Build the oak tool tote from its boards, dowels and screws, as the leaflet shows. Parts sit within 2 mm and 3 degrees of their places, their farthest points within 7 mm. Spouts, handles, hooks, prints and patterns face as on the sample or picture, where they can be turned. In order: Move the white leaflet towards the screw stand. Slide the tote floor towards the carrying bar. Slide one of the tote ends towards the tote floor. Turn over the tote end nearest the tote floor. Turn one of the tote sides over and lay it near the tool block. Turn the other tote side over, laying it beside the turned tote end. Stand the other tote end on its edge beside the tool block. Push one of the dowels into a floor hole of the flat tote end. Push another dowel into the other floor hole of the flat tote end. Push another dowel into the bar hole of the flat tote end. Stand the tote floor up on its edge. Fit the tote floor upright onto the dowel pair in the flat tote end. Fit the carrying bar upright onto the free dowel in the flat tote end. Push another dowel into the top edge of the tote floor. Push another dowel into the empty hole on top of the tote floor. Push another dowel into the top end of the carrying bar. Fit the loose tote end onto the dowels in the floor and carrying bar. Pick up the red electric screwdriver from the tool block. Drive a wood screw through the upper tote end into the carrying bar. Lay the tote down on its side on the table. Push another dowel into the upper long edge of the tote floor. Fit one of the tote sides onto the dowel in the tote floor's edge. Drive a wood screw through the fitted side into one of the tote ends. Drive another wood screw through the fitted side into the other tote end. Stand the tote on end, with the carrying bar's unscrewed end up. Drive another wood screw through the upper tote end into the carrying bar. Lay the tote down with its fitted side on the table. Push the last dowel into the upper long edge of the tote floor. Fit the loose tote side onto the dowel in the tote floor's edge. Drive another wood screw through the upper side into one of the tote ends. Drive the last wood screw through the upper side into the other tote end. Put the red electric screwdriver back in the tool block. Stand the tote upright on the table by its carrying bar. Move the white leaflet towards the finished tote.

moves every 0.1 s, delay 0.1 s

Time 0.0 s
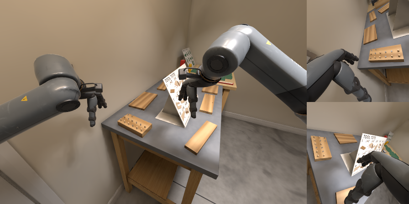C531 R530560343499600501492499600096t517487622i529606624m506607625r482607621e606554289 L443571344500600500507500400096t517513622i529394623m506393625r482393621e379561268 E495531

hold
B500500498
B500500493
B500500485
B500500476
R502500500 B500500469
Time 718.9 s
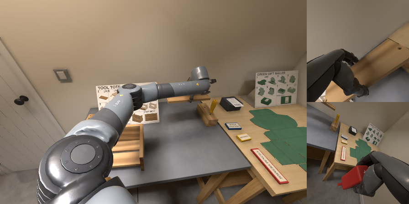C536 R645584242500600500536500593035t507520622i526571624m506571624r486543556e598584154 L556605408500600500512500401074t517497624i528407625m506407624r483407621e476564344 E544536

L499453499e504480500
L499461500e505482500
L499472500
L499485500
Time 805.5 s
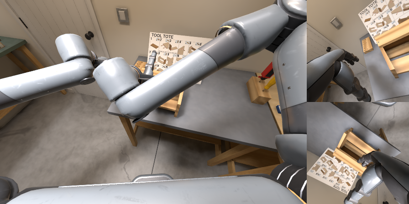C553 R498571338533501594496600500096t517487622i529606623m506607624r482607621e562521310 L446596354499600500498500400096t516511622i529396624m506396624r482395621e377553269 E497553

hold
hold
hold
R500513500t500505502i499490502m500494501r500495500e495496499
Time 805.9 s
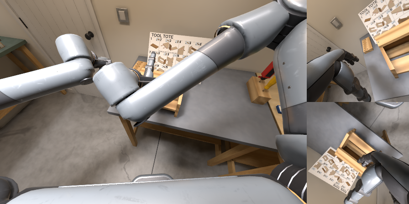C553 R498571337531500595500600500096t517487622i529606623m506607624r482607621e562520309 L446596354499600500498500400096t516511622i529396624m506396624r482395621e377553269 E497553

R500528500t500511502i498484502m500488501r501489500e489498500
R500539500t499512502i499485501m500488500r501490499e487509505
R500545500t500511501i499489500m500489500r501490499e488521509
R501550500t500507500i499490500m500489500r501489500e486525509
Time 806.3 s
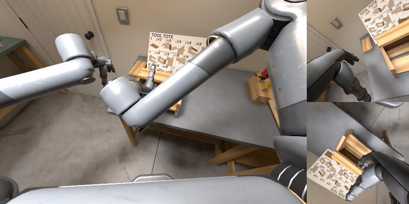C553 R498583338532500595500600500078t517497624i527590625m506594625r483596621e558521310 L446596354499600500498500400096t516511622i529396624m506396624r482395621e377554269 E497553

R501550500i499490500m500488500r501488500
R501550499t500504499i500496500m500488500r501488500
R500550499t500509500i500496500m500495500r500495500
R500550499t500510500i500497500m500496500r500495500
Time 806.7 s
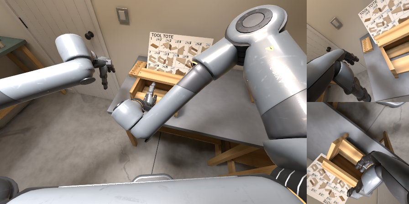C553 R498605337532500595500600500059t517505624i527580625m506580625r484581621e552532314 L446596354499600500498500400096t516511622i529396624m506396624r482395621e377553269 E497553

R500549499t500509500
R501548500t500501499i500496499m500497499
R501545500t500514498i499490498m500494498
R500537499t500503500i500501500m500499500r500499500
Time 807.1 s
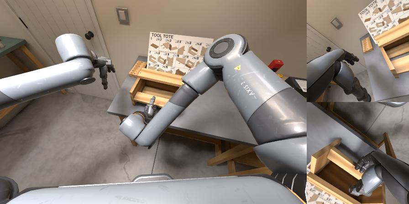C553 R498626338532499595500600501046t517514624i526575624m506577624r485578621e546546315 L446596354499600500498500400096t516511622i529396624m506396624r482395621e377553269 E497553

R500527499t500509499i500498500m500499500e495522498
R500515499t500496501i500505501m500503501e500514499
Rt500496500
hold
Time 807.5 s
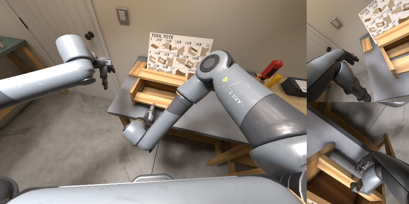C553 R498636337532500595500600500039t517520624i526575625m506576624r485577621e543555315 L446596354499600500498500400096t516511622i529396624m506396624r482395621e377553269 E497553

hold
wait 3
R501499500
hold
hold
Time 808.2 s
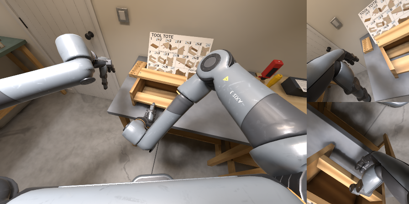C553 R498636337531500595500600500044t517516623i526577625m506577625r485577621e544555315 L446596354499600500498500400096t516511622i529396624m506396624r482395621e377553269 E497553

hold
R504500508
R507500516501500500500
R508500518
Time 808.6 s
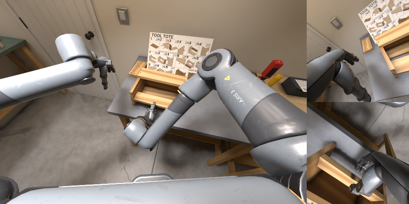C553 R499636340532500595500600500044t517516623i526577625m506577625r485577621e545554315 L446596354499600500498500400096t516511622i529396624m506396624r482395621e377553269 E497553

R506500516
R505499514
R504499512
R503500508
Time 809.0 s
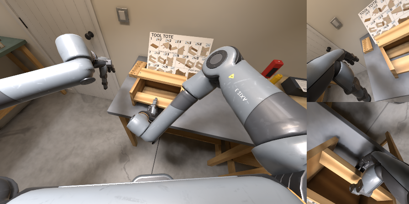C553 R502635346532499595500600501044t517516623i526577625m506577625r485577621e547553315 L446596354499600500498500400096t516511622i529396624m506396624r482395621e377553269 E497553

hold
hold
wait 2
Rt500503500i500496500m500497500r500497500
Rt500505500i499494500m500495500r500495500
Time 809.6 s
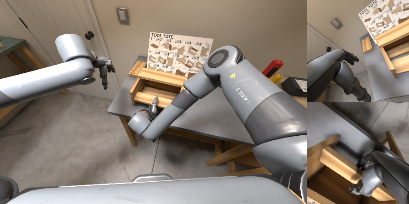C553 R502636348531499595500600501044t517516623i526577625m506577625r485577621e548552315 L446596354499600500498500400096t516511622i529396624m506396624r482395621e377553269 E497553

Rt500505500i499494500m500495500r500495500
Rt500504500i499494500m500495500r500495500
Rt500504500i499494500m500495500r500495500
Ri499494500m500495500r500495500
